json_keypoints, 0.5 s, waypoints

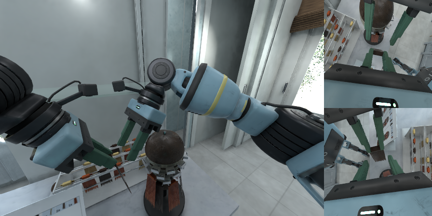R 444 66 406, -32 46 -83, 82 58 0, 55. L 416 104 404, 32 -45 -84, -82 -58 0, 27. Base. Camera 212 -7 597, 94 -7 -34, -7 -100 0
{"right": {"points": [482.8, 10.7, 505.5, 413.2, 43.9, 406.2, 474.9, 87.4, 406.1]}, "left": {"points": [378.2, 157.9, 504.3, 397.2, 90.5, 404.1, 435.5, 117.5, 404.1]}, "base": [0.0, 0.0, 0.000]}

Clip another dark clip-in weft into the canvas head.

{"right": {"points": [467.3, 30.6, 472.2, 398.5, 62.9, 372.0, 460.3, 106.3, 372.0]}, "left": {"points": [378.3, 158.2, 504.5, 402.2, 94.3, 404.3, 430.6, 114.4, 404.3]}, "base": [0.0, 0.1, 0.000]}
